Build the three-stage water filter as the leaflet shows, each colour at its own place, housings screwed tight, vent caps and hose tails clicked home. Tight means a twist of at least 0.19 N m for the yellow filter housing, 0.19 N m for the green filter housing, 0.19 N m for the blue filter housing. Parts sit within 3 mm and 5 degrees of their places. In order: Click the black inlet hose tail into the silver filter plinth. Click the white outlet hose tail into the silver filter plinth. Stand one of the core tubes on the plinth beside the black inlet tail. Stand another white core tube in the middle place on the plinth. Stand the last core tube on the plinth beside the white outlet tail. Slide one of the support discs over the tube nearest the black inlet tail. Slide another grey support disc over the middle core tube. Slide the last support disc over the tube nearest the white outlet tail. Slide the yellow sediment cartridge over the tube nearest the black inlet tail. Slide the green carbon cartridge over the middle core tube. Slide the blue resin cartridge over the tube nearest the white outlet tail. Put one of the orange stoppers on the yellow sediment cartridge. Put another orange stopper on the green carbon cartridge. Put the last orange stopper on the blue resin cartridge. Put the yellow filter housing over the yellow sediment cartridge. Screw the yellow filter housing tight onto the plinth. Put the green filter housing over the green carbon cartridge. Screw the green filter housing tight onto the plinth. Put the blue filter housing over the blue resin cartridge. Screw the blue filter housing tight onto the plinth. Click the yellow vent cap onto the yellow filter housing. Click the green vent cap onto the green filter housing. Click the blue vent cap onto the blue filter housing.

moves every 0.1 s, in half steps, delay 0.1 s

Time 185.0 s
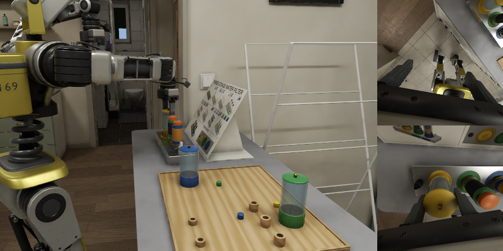C515 R477570572500600500541500409057e475513500 L404512561500600500571500430110e337470584

R500500500500556500500e498508500
R498500500500542500490
R500500500500522500504
hold
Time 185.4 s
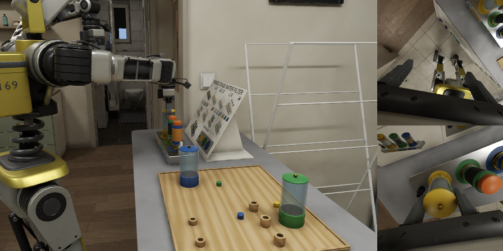C515 R477570572500600500511500401057e475514500 L404512561500600500571500430110e337470584

hold
hold
hold
R500500500500504500512
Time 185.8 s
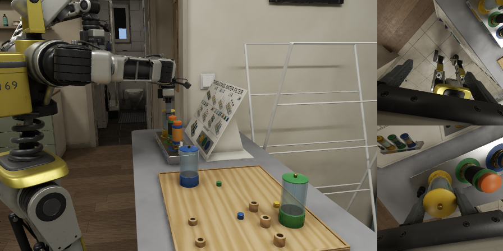C515 R477570572500600500509500400057e475514500 L404512561500600500571500430110e337470584

hold
hold
hold
hold
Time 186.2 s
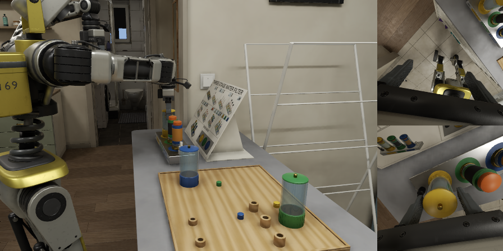C515 R477570572500600500507500400069e475514500 L404512561500600500571500430110e337470584

hold
R500464500
R500428498
R507422488500496500500
R514438471500490500503
